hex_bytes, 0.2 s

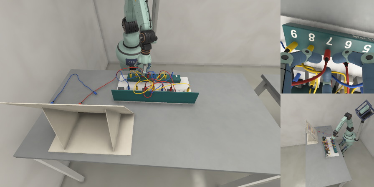R 4 609 746, -12 99 -11, 91 6 -42, 23, tips 0 -19 132, 16 10 133, -17 10 133. Base. Camera 688, -2 74 67, 100 2 0

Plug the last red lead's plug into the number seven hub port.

7EE7F580F7EE8787FDE758008398057B87D57FE8277E8805800800800
